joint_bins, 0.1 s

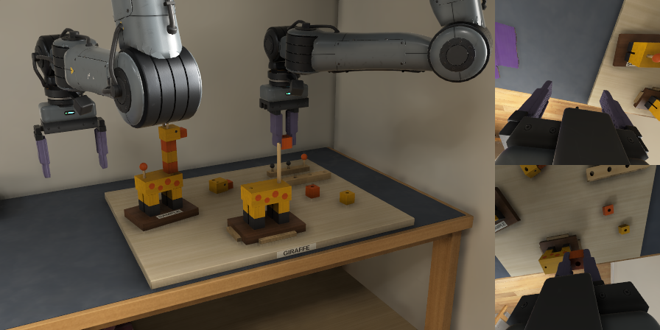R joints -14 14 -35 114 36 -95 3, 288 -140 193, 0 0 -100, -4 -100 0, 24. L joints -18 -3 10 114 1 -96 -12, 320 300 200, 0 0 -100, 0 -100 0, 94. Torso joints 771. Base. Camera -684 421 522, 85 -41 -33, -44 -90 -2

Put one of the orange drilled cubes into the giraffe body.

134 136 113 138 126 120 146 39 128 128 128 128 128 128 128 255 128 128 128 128
